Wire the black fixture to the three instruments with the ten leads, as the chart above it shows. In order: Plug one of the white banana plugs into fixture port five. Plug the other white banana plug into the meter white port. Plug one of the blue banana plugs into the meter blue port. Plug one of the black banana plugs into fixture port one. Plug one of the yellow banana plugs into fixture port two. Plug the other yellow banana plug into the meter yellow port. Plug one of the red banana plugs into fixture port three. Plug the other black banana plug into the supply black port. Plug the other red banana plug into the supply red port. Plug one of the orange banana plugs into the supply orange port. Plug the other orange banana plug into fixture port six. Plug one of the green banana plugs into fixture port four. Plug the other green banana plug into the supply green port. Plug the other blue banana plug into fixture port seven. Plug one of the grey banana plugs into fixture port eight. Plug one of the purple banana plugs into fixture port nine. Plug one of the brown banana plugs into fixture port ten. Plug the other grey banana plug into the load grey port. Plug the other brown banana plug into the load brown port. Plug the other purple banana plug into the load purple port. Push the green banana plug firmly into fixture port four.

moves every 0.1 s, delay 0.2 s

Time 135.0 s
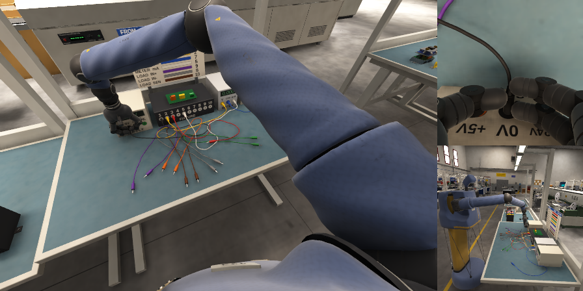C548 R384647412492598518408500461003t500485660i515509660m485512661e492529377 E485548

R500499500e498498499
hold
hold
hold
R500498498
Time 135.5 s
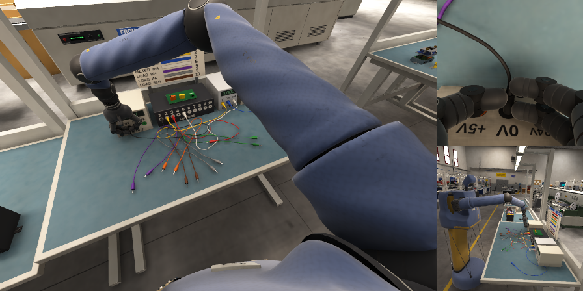C548 R384647411492598518408500461003t500485660i515509660m485513662e492527376 E485548

hold
hold
hold
Rt500519487i500487492m500483490
Rt500510492i500495495m500491493
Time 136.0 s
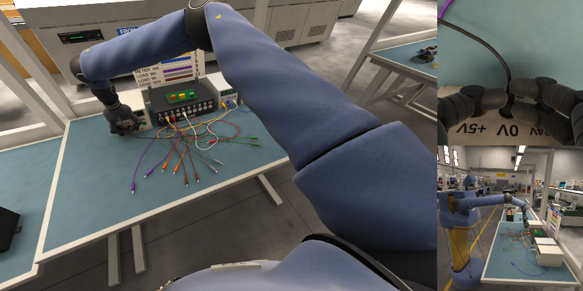C548 R384647411492598518408500461003t500485660i515509660m485513662e493527376 E485548

Rt500498497i500507498m500503497
Rt500492500i500513500m500509499
Rt500490500i500514501m500510499
Rt500493501i500509502m500507501
Ri500503500
hold
R500497498
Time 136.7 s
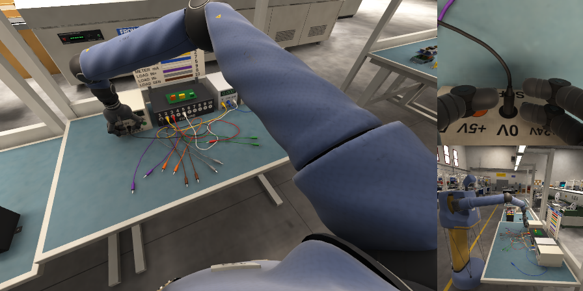C548 R384647411492598518408500461023t500476659i515522660m485522660e493527376 E485548

R502491495t500501500
R508483491500499500500
R518475487500496500500
R530474487499492499500
R542479490498489499500e544480512
R550488493498486499500e551483513
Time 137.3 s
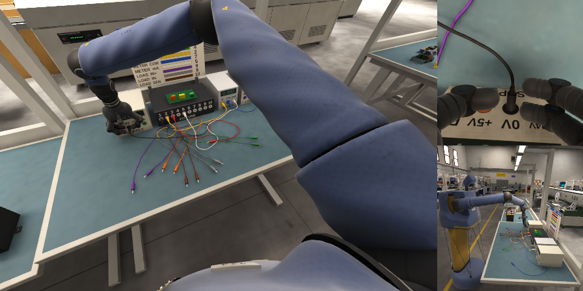C548 R390639407491598518410500457022t500477659i515522660m485522660e502520379 E485548

R554494496498483499500e554488513
R554498497497481498500e553491511
R553499498497480498500e551491508
R553499498498479498500
R553499498498478498500
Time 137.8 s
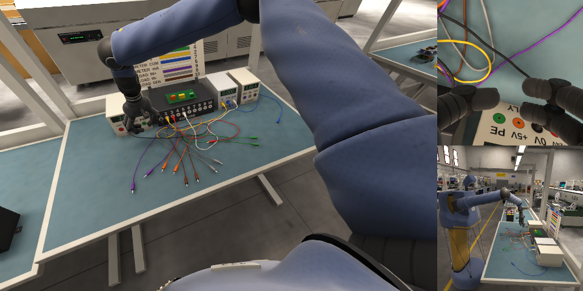C548 R416635404488598513426500433022t500477659i515522660m485522660e530511384 E485548

R553498498498477498500
R553500498498477497500e544491499
R552499498498477497500e541490497
R552498498499477497500e541490495
R552499497499478497500e541492494
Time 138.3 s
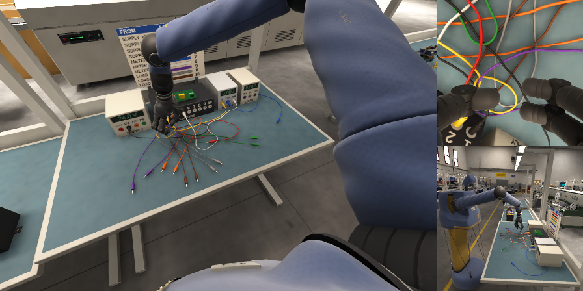C548 R447635404488599505464500407022t500477659i515522660m485522660e556506384 E485548

R552499497499478497500e540493493
R552499498499479497500e539492492
R552500498499481497500e537494492
R550506497500482497500e535500493
R545518497500483498500e535520499
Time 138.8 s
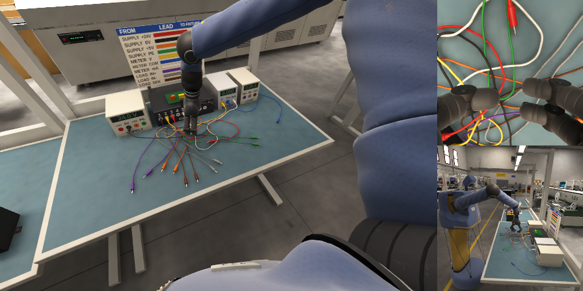C548 R475635403491600500503500400022t500477659i515522660m485522660e578501380 E485548

R535527498500486498500e529531504
R522532499500489498500e513527506
R510530499500492499500e500519506
R502522498500496499500
R499512498
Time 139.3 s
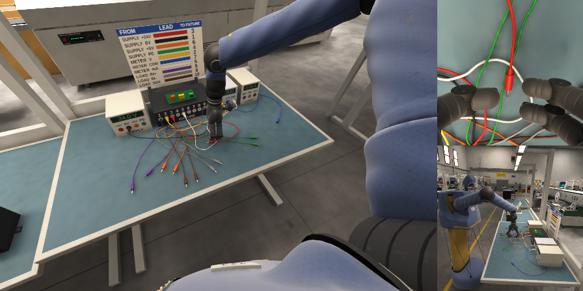C548 R491649403494600498527500404022t500477659i515522660m485522660e589511381 E485548

R499504498
hold
hold
hold
R499500499
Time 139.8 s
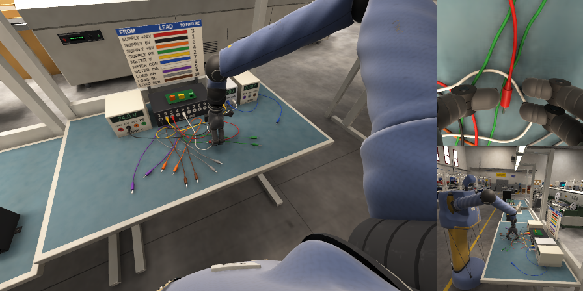C548 R492653402494600498528500404022t500477659i515522660m485522660e589513382 E485548

R499501499500502500500
R499503499501504500500
R498503499501504500500
R498503499500504500500
R498503500500504500500
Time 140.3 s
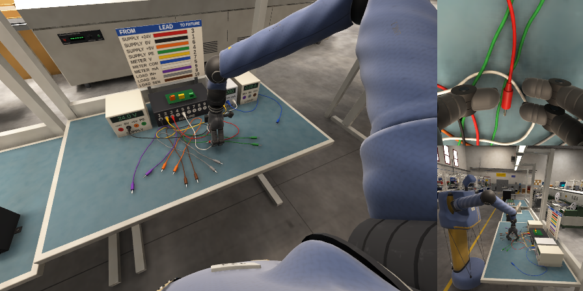C548 R491654402494600499524500403022t500477659i515522660m485522660e589514382 E485548

R499503500500503500500
R499503499501502500500
R499504499
R499504498500501500500
R500503498
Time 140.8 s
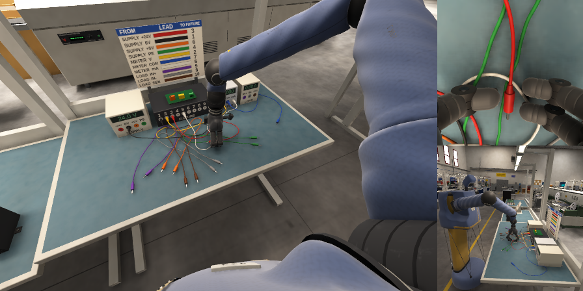C548 R491657403494600499519501402022t500477659i515522660m485522660e588516383 E485548

hold
hold
R499498499
hold
hold
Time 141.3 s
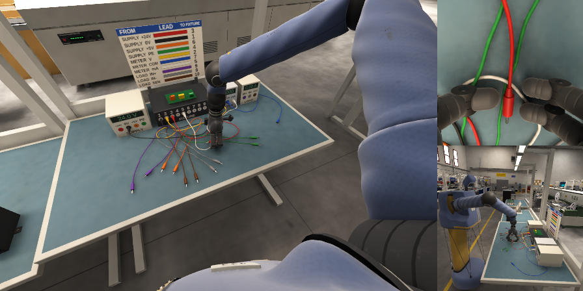C548 R491658403494600499518500402022t500477659i515522660m485522660e588517383 E485548

hold
Rt500505500i500495500m500495500
hold
Rm500495500
Rt500503500i500495500m500495500
Rt500503500i500495500m500495500
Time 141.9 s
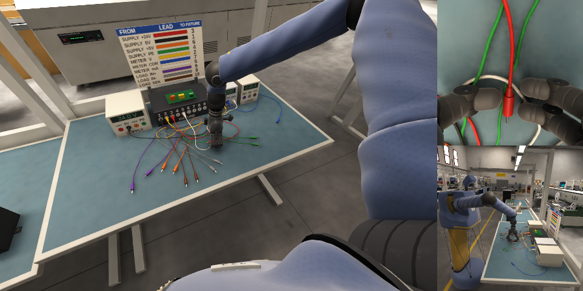C548 R491658403494600499518500402014t500481659i515518660m485518660e588517383 E485548

Rt500503500i500495500m500495500
Rt500504500i500495500m500495500
Rt500499500i500495500m500499500
Ri500495500
Ri500494499
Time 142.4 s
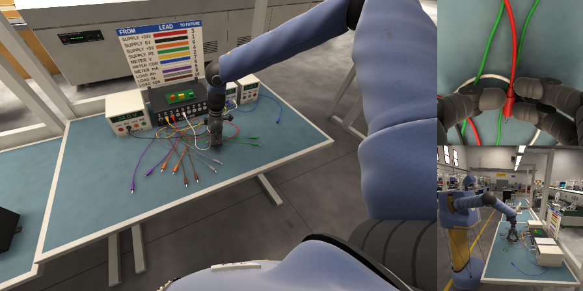C548 R491658403494600499518500402005t500485659i515512661m485512661e588517383 E485548

Ri500494499
Ri500494499
Rt500504498i500497498m500497498
Rt500505498m500496498
hold
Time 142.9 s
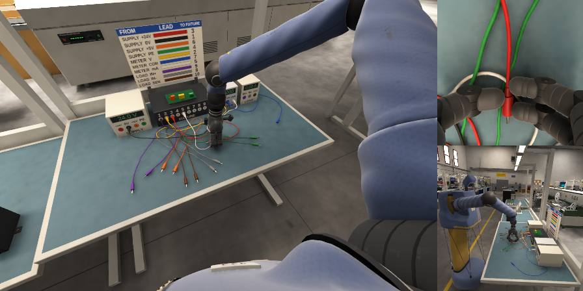C548 R491658403494600499518500402005t500482659i515507661m485512661e588517383 E485548

Ri500497498
Rt500504498
Rt500505498i500496497m500496498
Ri500495497
R499495499
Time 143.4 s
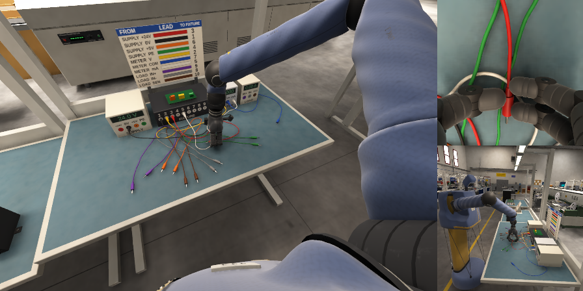C548 R491658403494600499518500402004t500484659i515508661m485512660e588517383 E485548

R499487499t500506497i500494497m500495498
R499475499
R499462499500501499500t500507496i500494496m500494497e505478492
R494453498500502499500e501472491
R486450496500502500500t500508496i500493496m500493497e494473492
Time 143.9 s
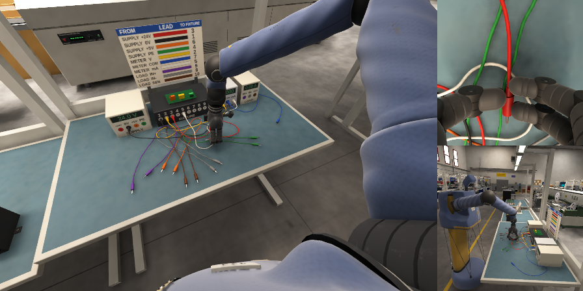C548 R491648403494600499518500402003t500484659i515508661m485512660e590511381 E485548

R473458494500502500500e484479497
R460472491500503499500t500509495i500492496m500492496e469487503
R450486490500503499500e458495508
R446496488500503500500t500510494i500491495m500491495e454501509
R446500488500504500500e453505509
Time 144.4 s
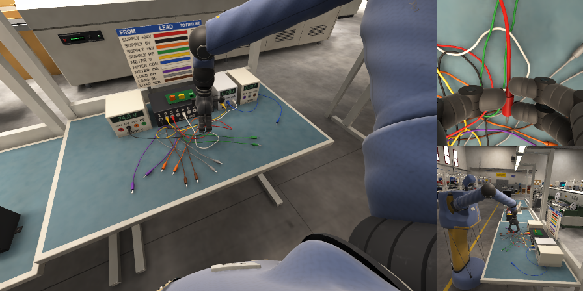C548 R472630399494600500512500401003t500484659i515507661m485512661e578501380 E485548

R447503487500504500500t500511494m500490495e453507508
R447502488500504501500e452507506
R447503488500503501500t500513493i500490494m500489494
R446502487500503501500
R446503487500503500500
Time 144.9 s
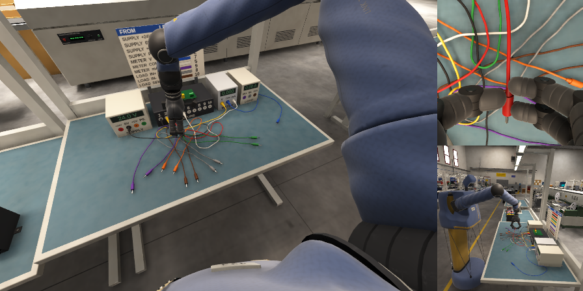C548 R444632393494600499506500400003t500484659i515507661m485512661e552503383 E485548

R446502488501503500500t500514491i500489493m500488493e450508498
R446503488501503501500e450508496
R446503488501503501500e451510495
R447502488t500515491i500488493m500487493e450511493
R446502487500502500500e450511490
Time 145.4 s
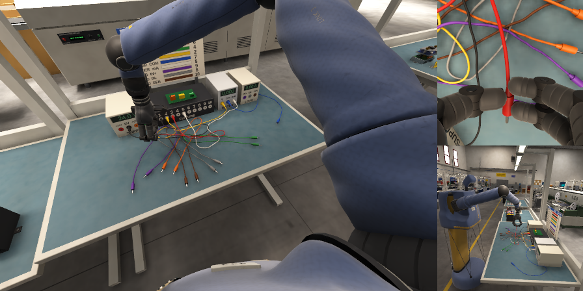C548 R418634388494600500500500400003t500484659i515507661m485512661e525507382 E485548

R446503487t500516490i500487492m500486492e450512488
R446503487e450513486
R446502488501500501500t500517489i500486492m500485492e451512484
R447502488e451513482
R446503488t500518488i500485491m500484491e450514479
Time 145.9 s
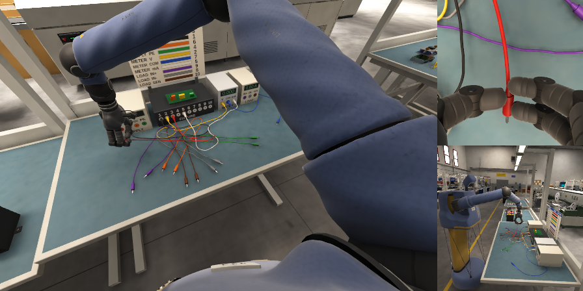C548 R390636381495600499498499400002t500485659i515507661m485512661e498512375 E485548

R455503491502504501500
R470503496504511500500t500519487i500484490m500483490
R487502502505516500500
R499502505505518500500
R506501507505518500500
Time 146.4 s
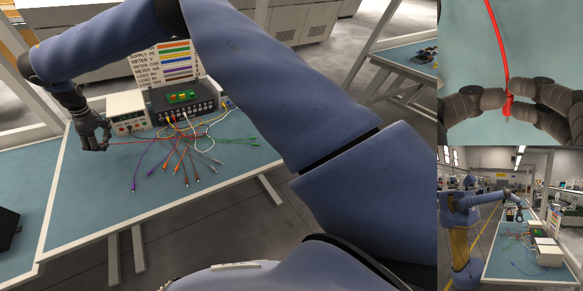C548 R371638379495600504485503401002t500485660i515506661m485512661e479518366 E485548

R507501506505518500500
R508501506504518499500
R508501506504518498500
R508501507504518498500
R508502507504518498500e491505495
